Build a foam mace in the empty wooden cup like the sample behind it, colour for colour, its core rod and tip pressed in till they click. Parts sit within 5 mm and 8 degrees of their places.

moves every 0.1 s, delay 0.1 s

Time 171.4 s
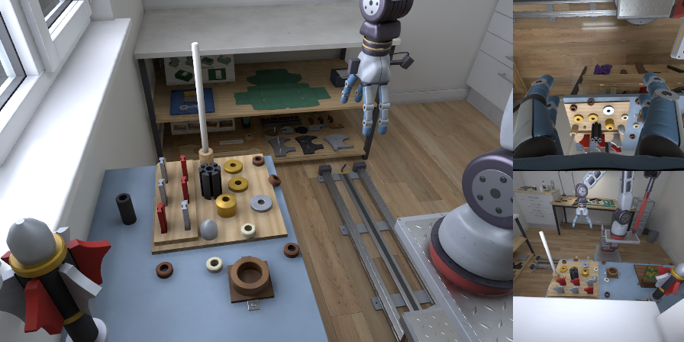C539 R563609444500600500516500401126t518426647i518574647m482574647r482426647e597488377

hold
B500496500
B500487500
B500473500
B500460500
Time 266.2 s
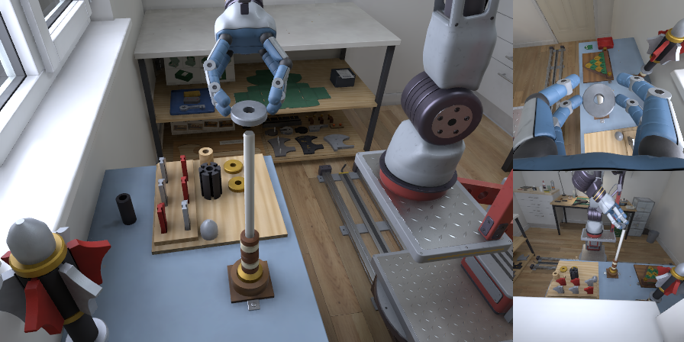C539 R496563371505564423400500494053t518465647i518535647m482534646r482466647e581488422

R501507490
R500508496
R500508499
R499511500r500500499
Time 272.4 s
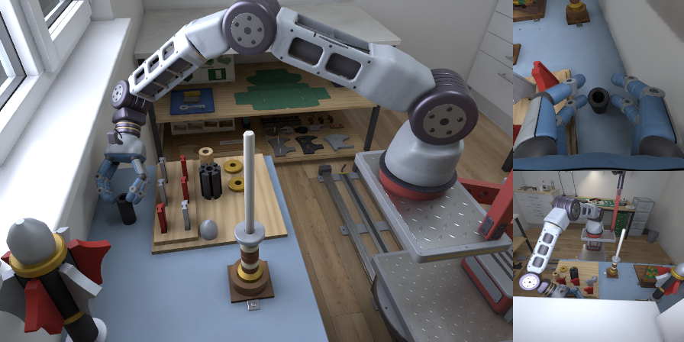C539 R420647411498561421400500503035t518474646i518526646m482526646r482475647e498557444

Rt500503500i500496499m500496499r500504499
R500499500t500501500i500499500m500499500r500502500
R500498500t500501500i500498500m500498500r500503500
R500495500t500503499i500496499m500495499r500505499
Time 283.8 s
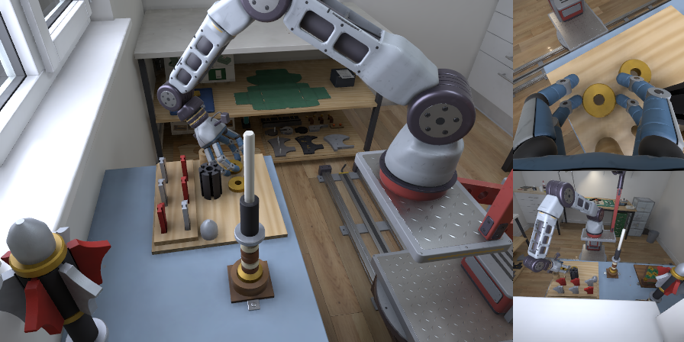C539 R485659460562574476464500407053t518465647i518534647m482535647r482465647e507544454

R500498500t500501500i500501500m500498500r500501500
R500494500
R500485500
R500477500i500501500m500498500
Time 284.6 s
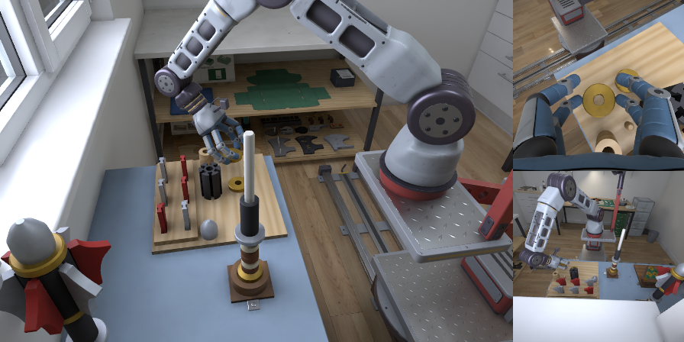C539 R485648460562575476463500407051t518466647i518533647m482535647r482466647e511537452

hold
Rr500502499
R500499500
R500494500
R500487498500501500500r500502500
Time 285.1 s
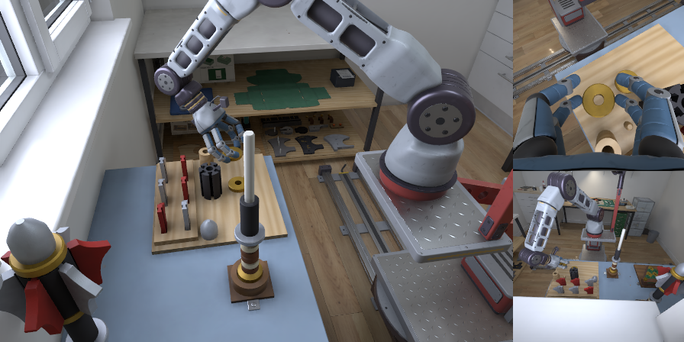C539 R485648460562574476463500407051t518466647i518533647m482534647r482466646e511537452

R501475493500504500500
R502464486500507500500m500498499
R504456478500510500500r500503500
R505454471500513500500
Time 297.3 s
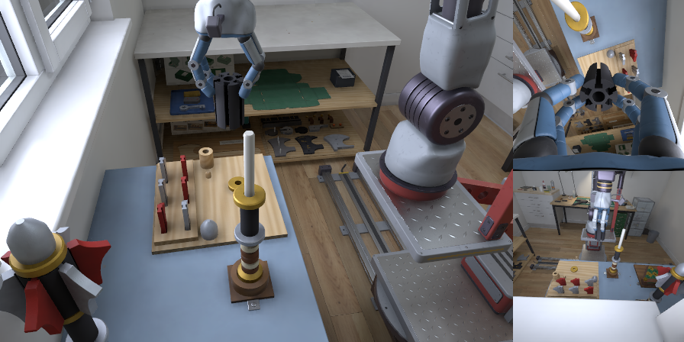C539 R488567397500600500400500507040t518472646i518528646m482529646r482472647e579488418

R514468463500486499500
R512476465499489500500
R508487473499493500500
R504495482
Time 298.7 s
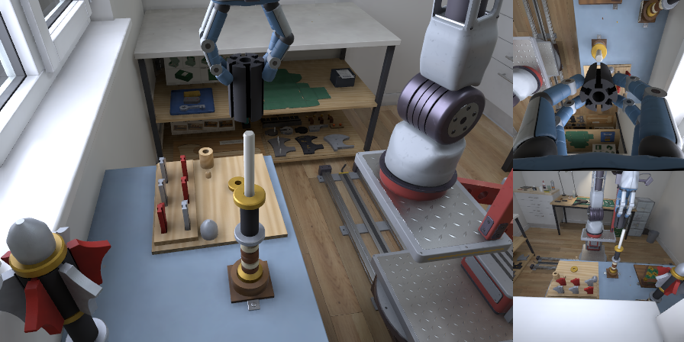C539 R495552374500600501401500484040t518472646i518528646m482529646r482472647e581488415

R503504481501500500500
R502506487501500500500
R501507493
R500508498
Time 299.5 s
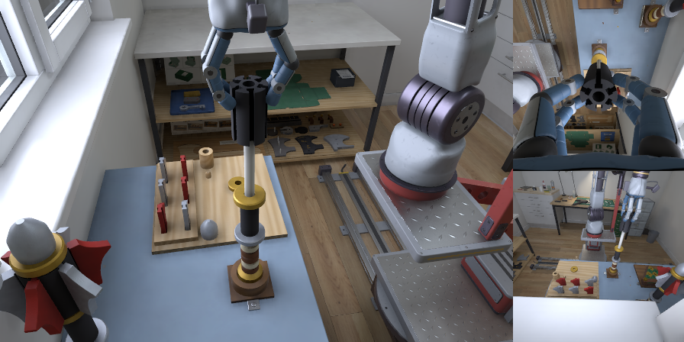C539 R496556367500600502401501484040t518472646i518528646m482529646r482472647e578489412

R500501500
hold
hold
R500505500
R500513500
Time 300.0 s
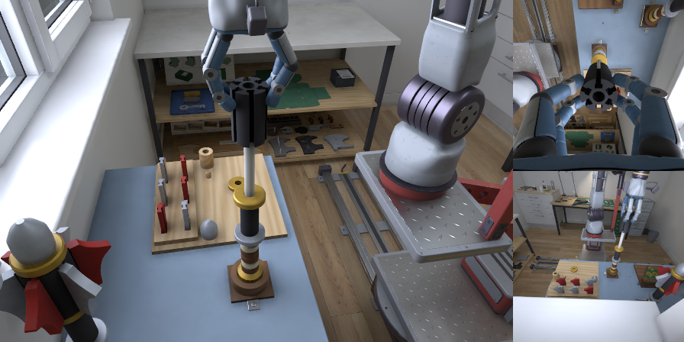C539 R496557367500600502401500484040t518472646i518528646m482529646r482472647e578489412

R500525500
R500536500
R500544500
R500546500
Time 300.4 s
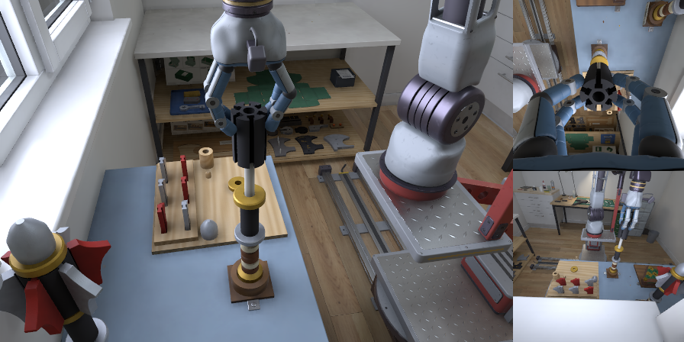C539 R496569367500600502401501484040t518472646i518528646m482529646r482472647e577489411

R501539500
R501528500
R500518500
R500511501
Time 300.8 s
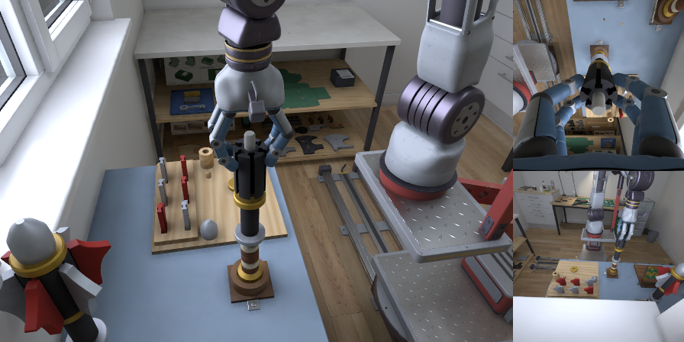C539 R496584367500600502401501484040t518472646i518528646m482529646r482472647e574490410

R500504500
R500501500
hold
hold
Ri500499500
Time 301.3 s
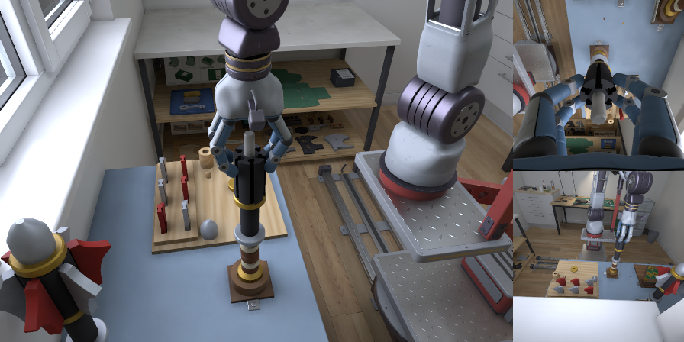C539 R496586367500600502401500484041t518472646i518529646m482529646r482472647e573490409

hold
Rt500499500i500501500m500501500
Rr500499500
Rt500498500i500502500m500502500r500498500
Rm500502500
R500498500t500497500i500503500m500504500r500496500
R500497500t500494500i500506500m500506500r500494500
R500493500
R500487500t500496500m500503500
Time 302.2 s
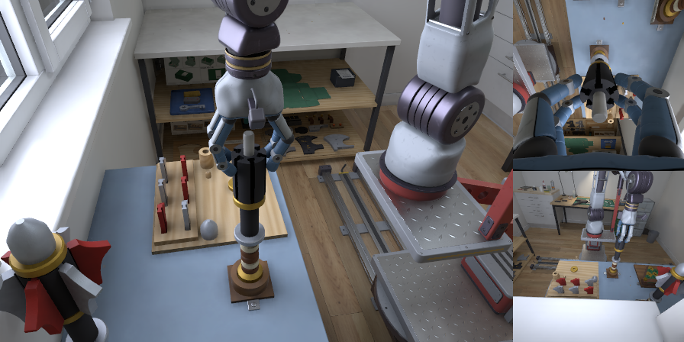C539 R496585367500600502401500484048t518468646i518532646m482533646r482468647e573490409

R500476500
R500467501
R499464504
R498468509500499500500
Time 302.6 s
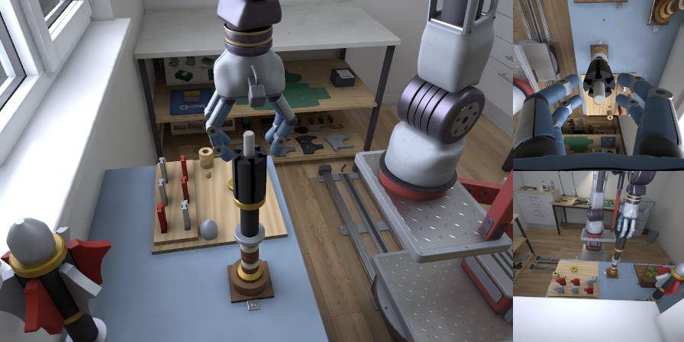C539 R496576367500600502401500484055t518464646i518536646m482536646r482465647e576489411

R494483520500498500500
R488498531500498500500
R481514537500498500500
R475524536500498500500
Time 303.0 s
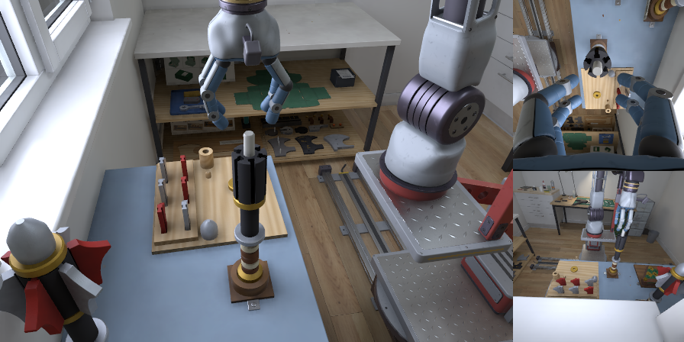C539 R494568375500600502402500482055t518464646i518536646m482536646r482465647e578489414

R471533531
R469536525
R467537521500500500500
R466538518
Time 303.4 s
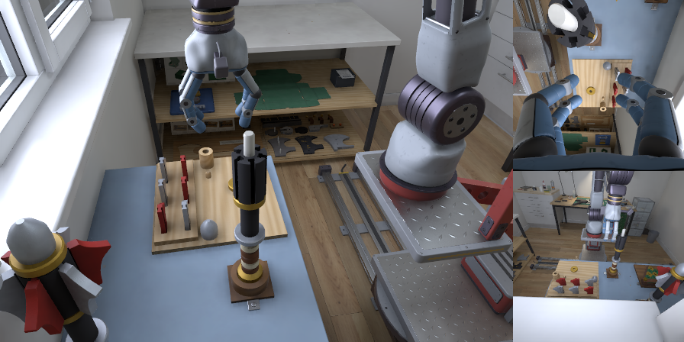C539 R482580388500600502402501480055t518464646i518536646m482536646r482465647e569491414

R466539516500501501500
R466539514
R466539514499501500500
R466540514499501500500
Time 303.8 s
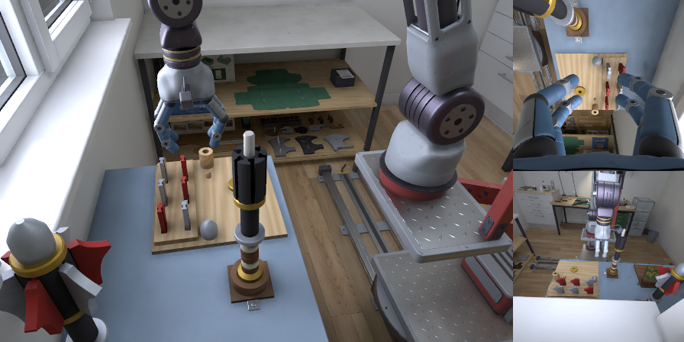C539 R468596396500600501402500481055t518464646i518536646m482536646r482465647e552497413

R467540514
R468540513500501501500
R470542514
R473543514500501501500
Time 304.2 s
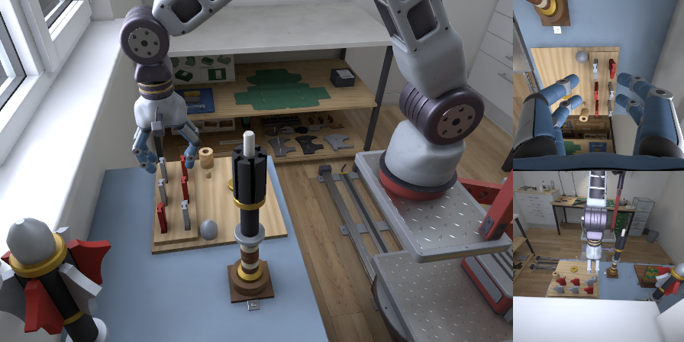C539 R454613402501600500402501482055t518464646i518536646m482536646r482465647e536506413

R480541512
R486536509
R493527505
R497517503
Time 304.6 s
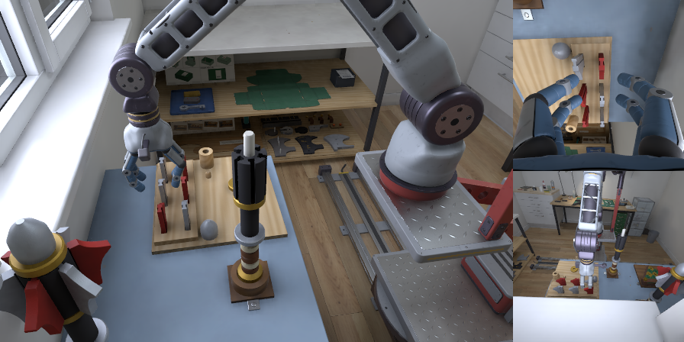C539 R445630407500600500401501483055t518464646i518536646m482536646r482465647e523516414

R500507501
hold
R500500500
hold
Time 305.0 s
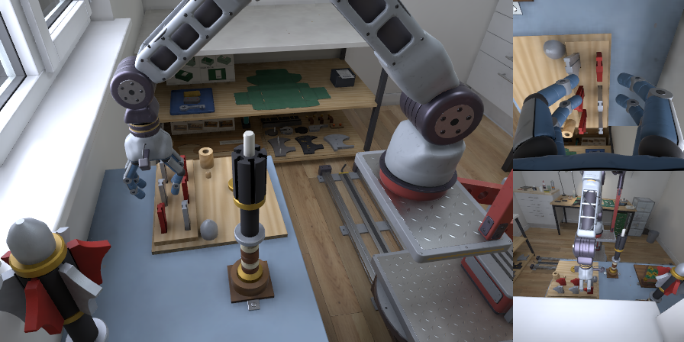C539 R444635407500600500401500483055t518464646i518536646m482536646r482465647e521518415

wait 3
R500503499t500503500i500497500m500497500r500503500
R499506499t500505500i500495500m500495500r500505500
R499509500r500505500
R499511500t500504500i500495500m500495500r500505500
R500513500t500504500i500495500m500495500r500505500
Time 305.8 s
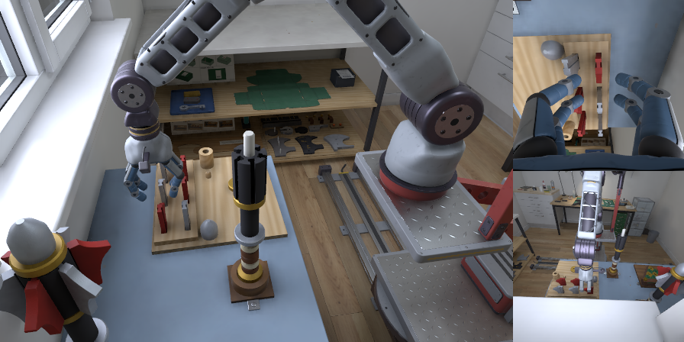C539 R444637407500600500401500483048t518468646i518532646m482532646r482468647e520519414

R499514499500499500500t500504500m500495500r500505500
R499513500t500504500i500496500m500495500r500505500
R500512500t500504500i500496500m500495500r500505500
R501510500t500504500i500496500m500495500r500505500
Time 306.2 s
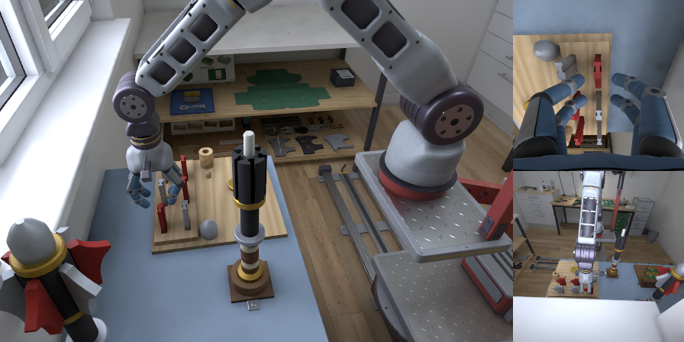C539 R443643407500600500402500482038t518473646i518527646m482526646r482474647e517522414

R500509500t500504500i500496500m500495500r500505500
R500507500t500504500i500496500m500495500r500505500
R500504500t500504500i500496500m500495500r500505500
R500502500t500504500i500496500m500495500r500505500
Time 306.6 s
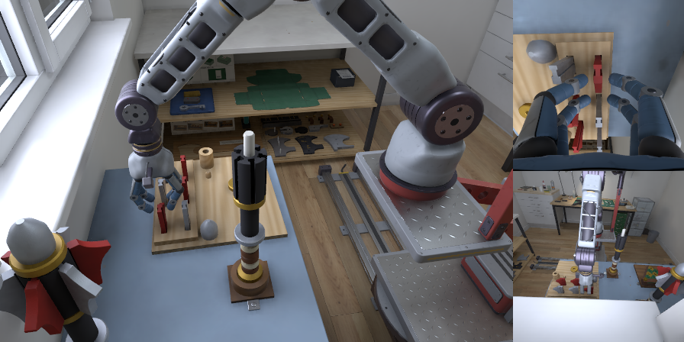C539 R443647407500600500402500482028t518478646i518522646m482521646r482480647e516524414

Rt500504500i500496500m500495500r500505500
Rt500504500i500496500m500495500r500505500
Rt500504500i500496500m500495500r500505500
Rt500504500i500496500m500495500r500505500
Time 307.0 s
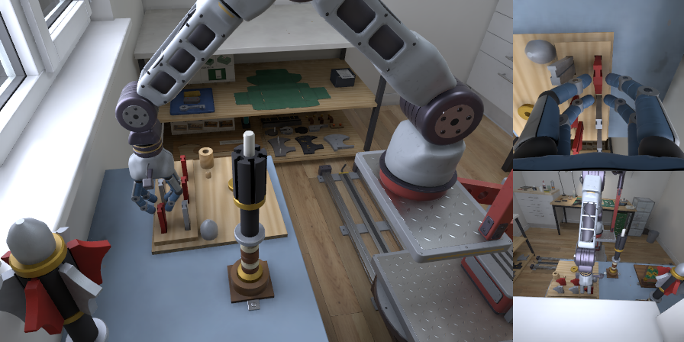C539 R443647407500600500402500482018t518483646i518518646m482515647r482486647e515524414

Rt500504500i500496500m500495500r500505500
R500499500t500504500i500496500m500495500r500505500
R500498500t500504500i500496500m500495500r500505500
R500497500t500499500i500501500m500495500r500505500
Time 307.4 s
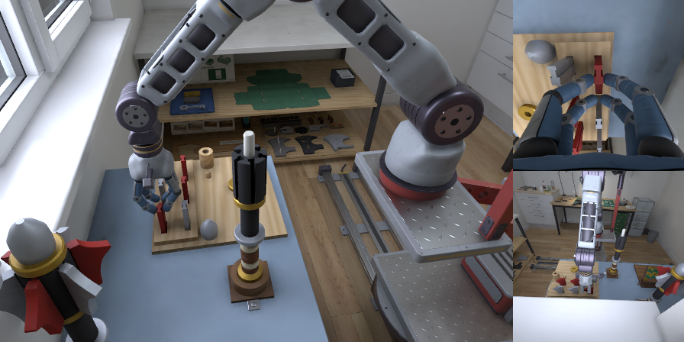C539 R443647407500600500402500482010t518488646i518514647m482509647r482491647e516524414

R500494500t500503498i500494497m500495497r500506497
R500485500t500508496i500487494m500489493r500512493
R500476500t500513494i500482492m500483490r500517490
R500474500t500512495m500484492
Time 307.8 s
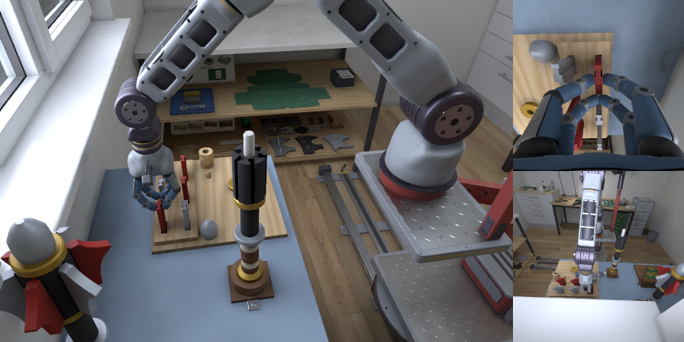C539 R443644407500600500402500482007t518489646i518512646m482506646r482495646e517522414

R500480500
R500489500
hold
Rt500509496i500486494
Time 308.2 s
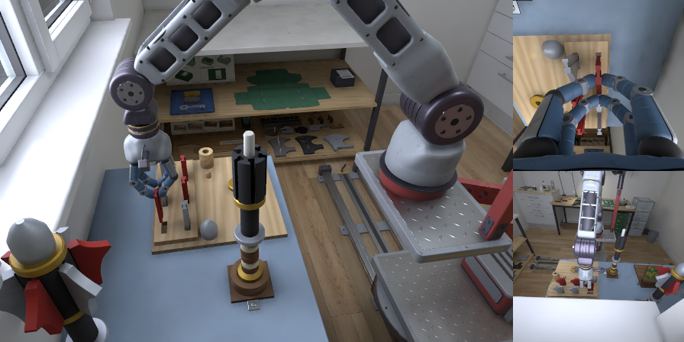C539 R443635407500600500402500482003t518491645i518510645m482506645r482495645e520519414

hold
R500499500
R500494500
R500485498500496500500
R502473494499489500500
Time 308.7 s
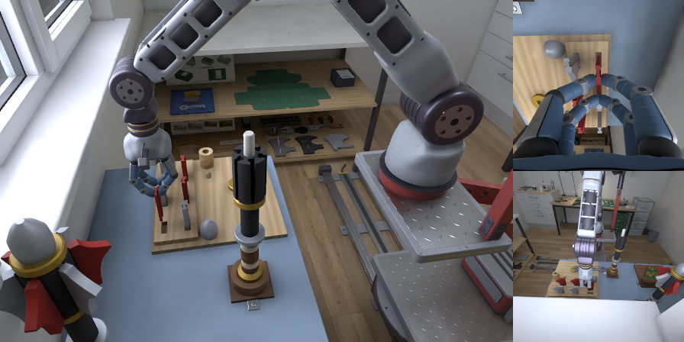C539 R443634407500600500402500481002t518491645i518510645m482506645r482495645e521518414

R504464489499482500500
R505461484500474500500
R505462479500468500500
R505463476500466499500
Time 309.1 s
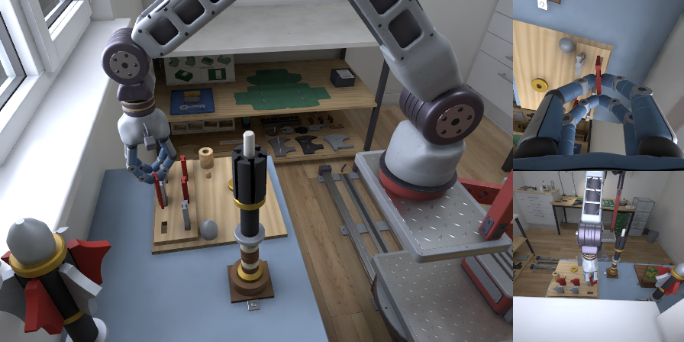C539 R445619402500600500412500453002t518491645i518510645m482506645r482495645e527513413

R505465474500466499500
R506468472500466500500
R506469471500466500500
R507469471500467500500
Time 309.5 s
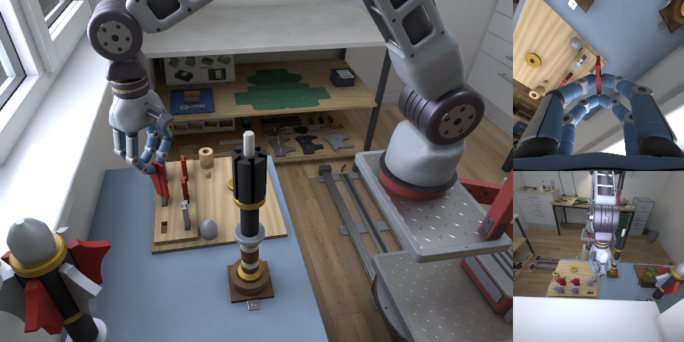C539 R447604391500600500445500416002t518491645i518510645m482506645r482495645e533509409

R508469470499467499500
R510469469499466499500
R511471468500466500500
R513471469500466500500
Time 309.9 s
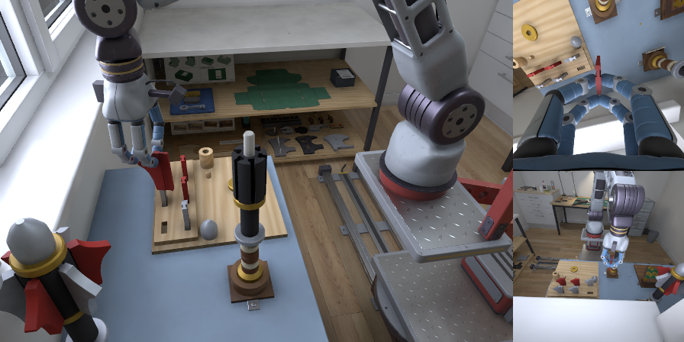C539 R451593379501600500485500401002t518491645i518510645m482506645r482495645e538506405

R516471470500466500500
R518472470499466500500
R521473471500466499500
R523474473500466499500
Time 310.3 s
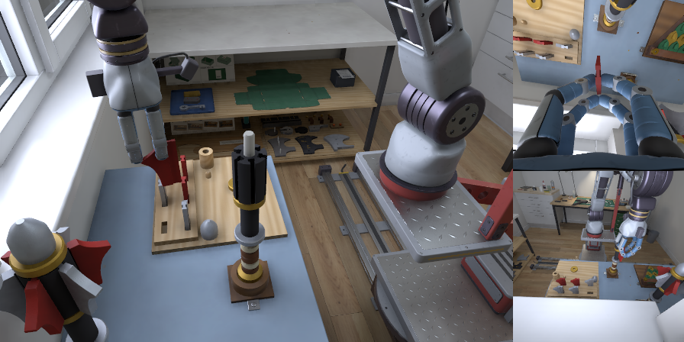C539 R458579365500600500540500408002t518491645i518510645m482506645r482495645e543503401

R525475475500466500500
R528476478499467500500
R532478481500467499500
R535480484500466499500
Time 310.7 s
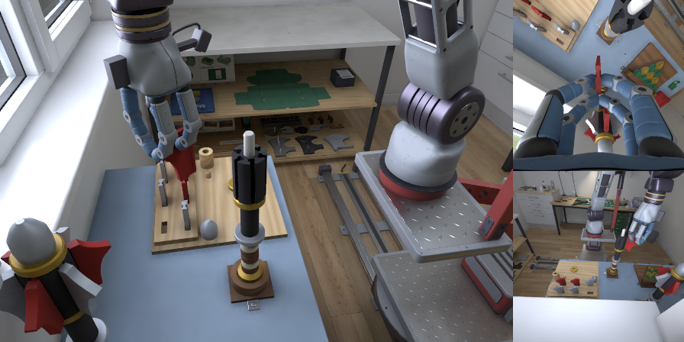C539 R469569355500600501579500438002t518491645i518510645m482506645r482495645e551500399

R538482486500466500500
R541484491500466500500
R541488496500467500500
R539494502500470499500
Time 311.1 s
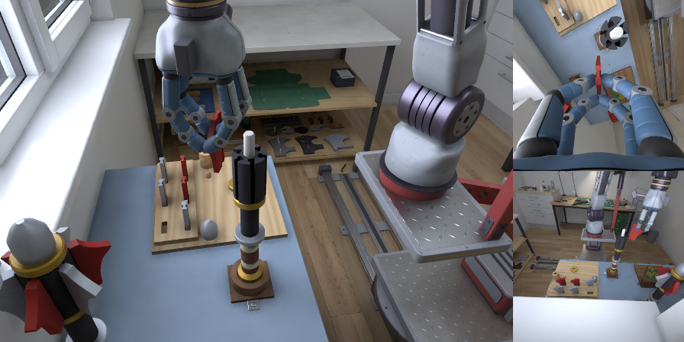C539 R486562350499600501599501484002t518491645i518510645m482506645r482495645e563495400

R534499506500476499500
R522503509500485499500
R510505508500492500500
R503504505
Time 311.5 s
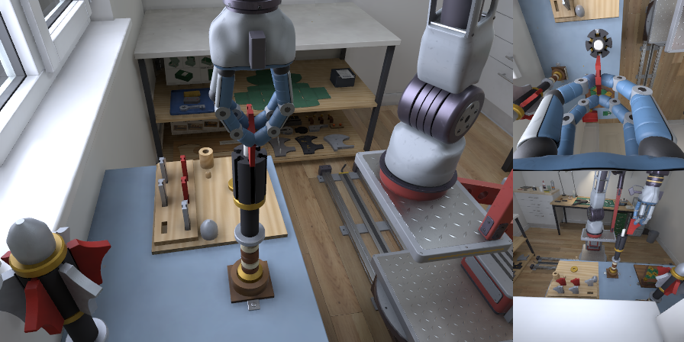C539 R498562352500600501599500514002t518491645i518510645m482506645r482495645e574491406

hold
hold
hold
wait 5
R501502500500496500500
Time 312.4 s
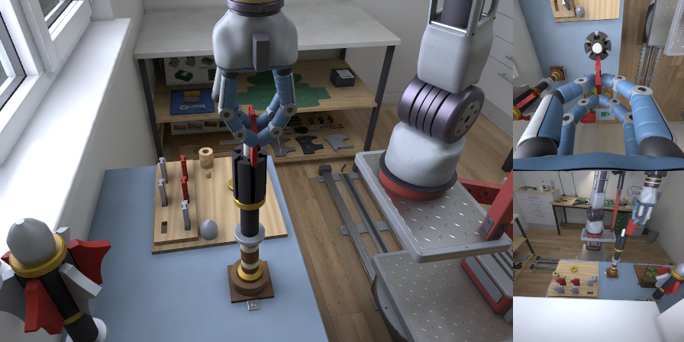C539 R498562353499600501599500515002t518491645i518510645m482506645r482495645e575490407

R502505500499493500500
R502506500499494500500
R501505500500497500500
R501505500
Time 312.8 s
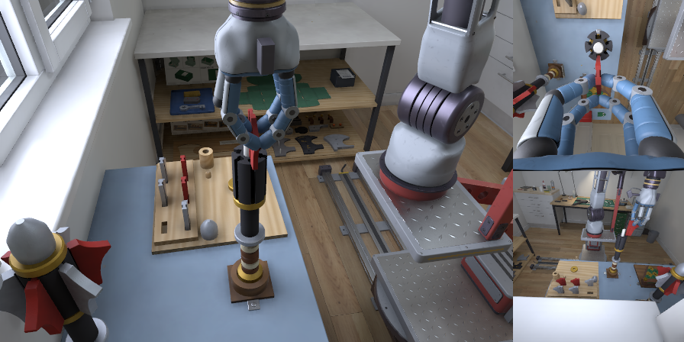C539 R499564353499600501598501522002t518491645i518510645m482506645r482495645e575490407

R500506500
R500506500
R500505500
hold
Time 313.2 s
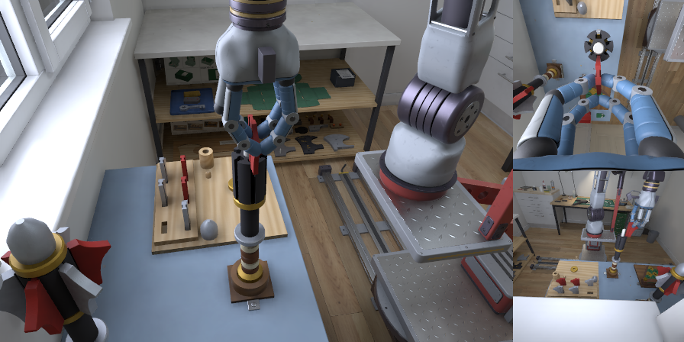C539 R499566353499600501597500522002t518491645i518510645m482506645r482495645e575490407

hold
hold
R500506501
R499515502
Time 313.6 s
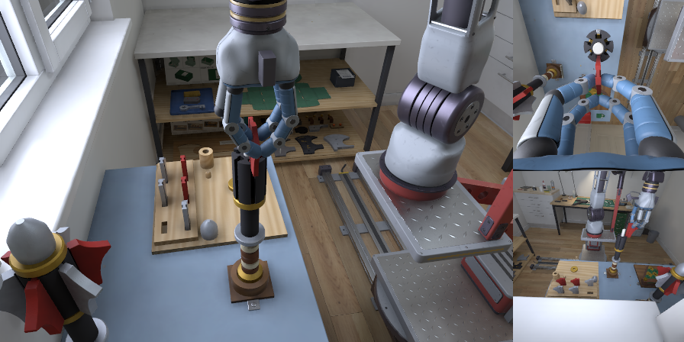C539 R499567353499600501597500522002t518491645i518510645m482506645r482495645e575490407

R498527501500502500500
R498536500500505500500
R498535500500505500500
R499528500500503500500
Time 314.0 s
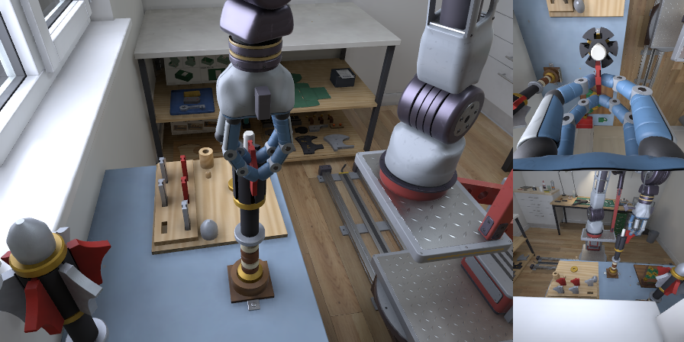C539 R498579353500600501598500518002t518491645i518510645m482506645r482495645e573491406

R499518499
R500511499500501500500
hold
hold
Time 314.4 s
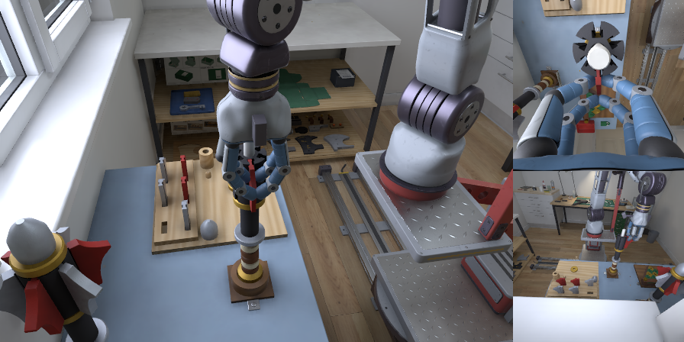C539 R498586353500600501599500516002t518491645i518510645m482506645r482495645e570492404

hold
R500501500t500507497i500490496m500488495r500511495
Rt500502499i500497499m500497499r500503499
Rt500499500i500501500m500501500r500499500
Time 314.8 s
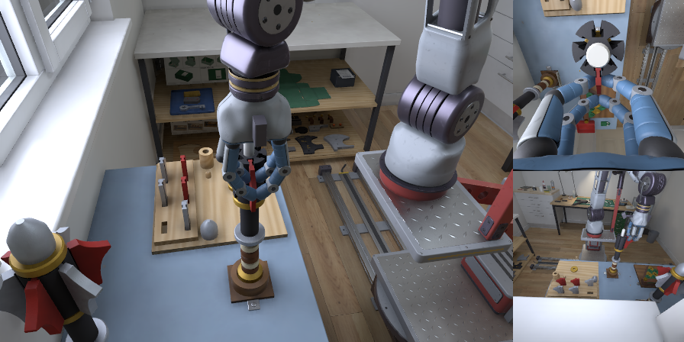C539 R498586353500600501599500516003t518491645i518510645m482506646r482495646e570492404

hold
Rt500499500
R500500500i500500499m500501500r500499500
R500499500t500497500i500503500m500503500r500497500
R500497499t500492500i500508500m500509500r500491500
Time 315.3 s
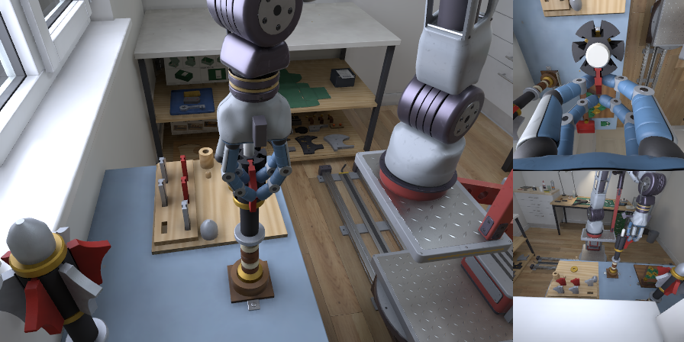C539 R498586353500600501599500516008t518489646i518512645m482508646r482493646e570492404

R500493498t500487500i500513501m500513500r500486500
R500487497t500487501i500513501m500515501r500484501
R499478495500502500500t500491501i500510501m500512501r500487501
R497472495500505500500t500496501i500505501
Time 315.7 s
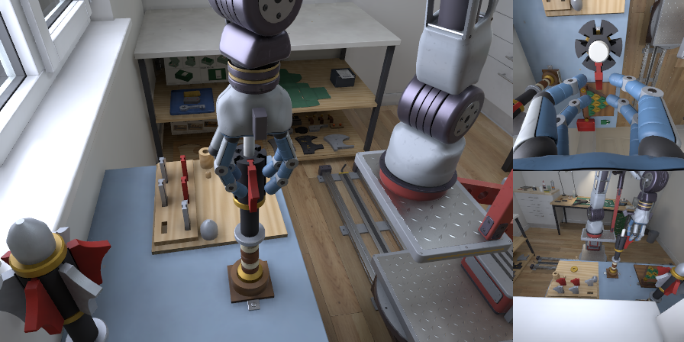C539 R498582352500600501599500516034t518475646i518525646m482522646r482478646e571491404

R489476497500514500500i500501500r500496500
R481485502500524500500
R475495506500531500500
R475499509500533500500
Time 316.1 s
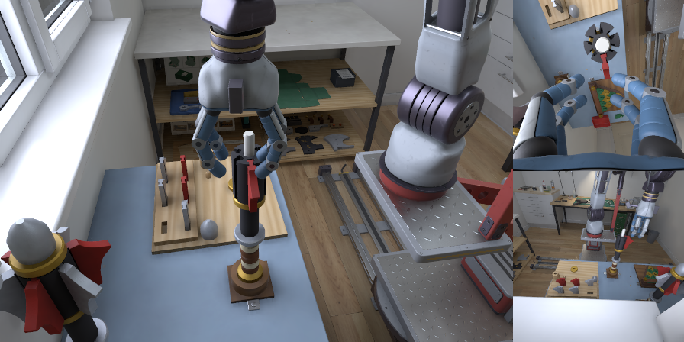C539 R492573352500600501600500491039t518472647i518527646m482527647r482473647e569492404

R475504511500534500500
R476506513500534500500
R477509515500533500500
R478512517500533500500
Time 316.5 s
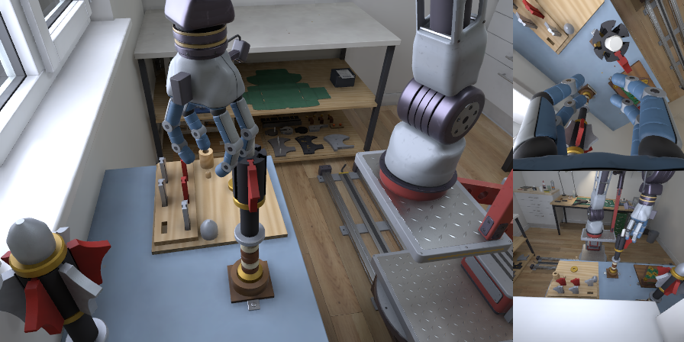C539 R482575357501600501583500444039t518472647i518527646m482527647r482473647e563494403

R479514519500534501500
R480517521500534501500
R482519523500534500500
R483521524500534500500
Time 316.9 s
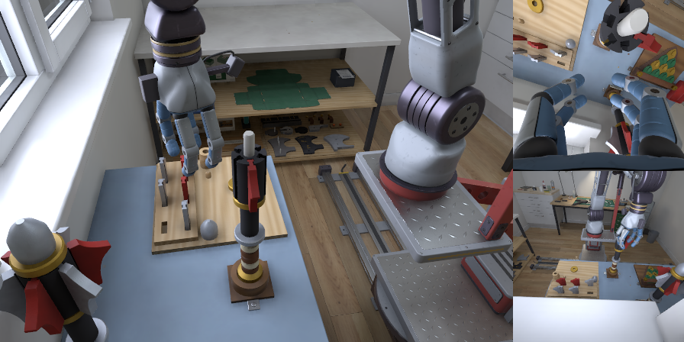C539 R473581365500600500547500412039t518472647i518527646m482527647r482473647e557496403

R485522525501533500500
R486523527501533500500
R487526528500534500500
R489527529500534501500
